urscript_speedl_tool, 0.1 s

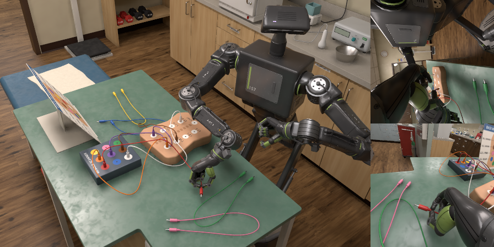R 72 1053 924, -3 90 -44, -100 1 9, 0, tips 18 37 106, 19 52 108, 7 44 63, -10 41 57, -22 41 52. L 290 901 1034, -74 68 4, -5 1 -100, 12, tips 18 -28 106, 18 -66 107, 7 -44 74, -10 -41 66, -21 -39 60. Base. Camera 1989, 1 62 78, 100 -1 0

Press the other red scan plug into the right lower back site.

speedl(in_tool([0.044, 0.011, -0.155, 0.23, -0.23, -0.52]), a=5) # right
rq_move(255) # right
set_thumb([0.000, 0.000, 0.000]) # right
set_index([0.000, 0.000, 0.000]) # right
set_middle([0.000, 0.000, 0.000]) # right
set_ring([0.000, 0.000, 0.000]) # right
set_little([0.000, 0.000, 0.000]) # right
speedl(in_tool([0.000, 0.000, 0.000, 0.00, 0.00, 0.00]), a=5) # left
rq_move(223) # left
set_thumb([0.000, 0.000, 0.000]) # left
set_index([0.000, 0.000, 0.000]) # left
set_middle([0.000, 0.000, 0.000]) # left
set_ring([0.000, 0.000, 0.000]) # left
set_little([0.000, 0.000, 0.000]) # left
set_base([0.000, 0.000, 0.00])
